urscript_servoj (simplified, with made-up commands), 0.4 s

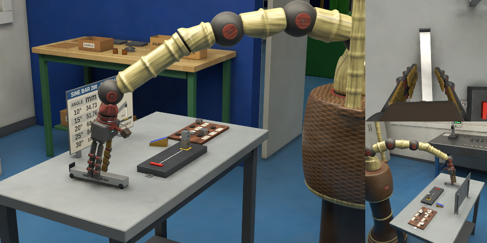R joints -44 75 11 36 -9 47 39, 676 582 50, 21 4 -98, 19 -98 0, 50. Torso joints 417. Camera -654 1822 777, 59 -75 -30, -79 -62 0
servoj([-0.7698, 1.3104, 0.1983, 0.6365, -0.1579, 0.8169, 0.6727])
rq_move(158)
set_torso([0.417])

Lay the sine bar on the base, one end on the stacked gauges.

servoj([-0.7672, 1.3605, 0.1833, 0.5981, -0.1567, 0.8188, 0.6685])
rq_move(206)
